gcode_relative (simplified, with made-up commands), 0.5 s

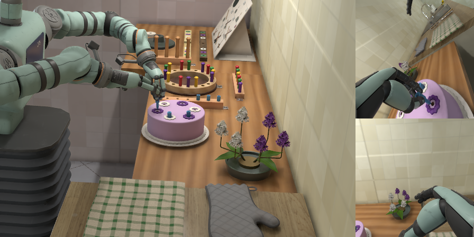R 441 -212 284, 34 69 -64, 93 -34 12, 81, tips 13 -10 103, 18 89 104, 3 90 105. L 458 108 134, 17 -17 -97, -62 74 -24, 4, tips 13 -30 103, 20 -47 105, 5 -47 104. Base. Camera 596 -1657 857, -4 91 -41, 100 6 4

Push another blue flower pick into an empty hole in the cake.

T2 G91 G1 X-0.9 Y-0.3 Z-24.4 A-2.8 B-3.7 C0.1 S0.0
T2 M100 (thumb) -0.1 -0.4 1.0
T2 M100 (index) -0.1 1.0 0.0
